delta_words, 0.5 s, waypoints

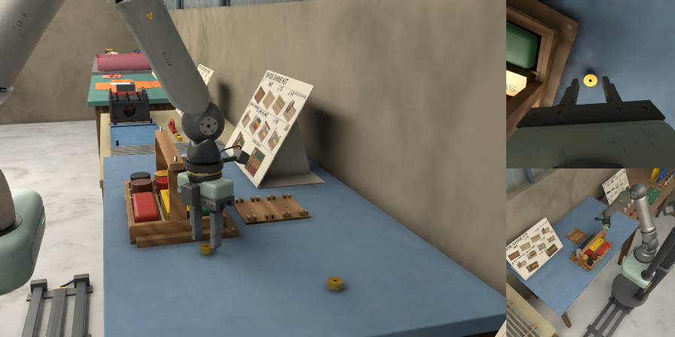R -89 408 925, 0 100 0, 71 0 -71, 44. Base. Camera 441, 0 28 96, 100 0 0

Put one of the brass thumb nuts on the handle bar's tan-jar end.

R down 17 B500500500
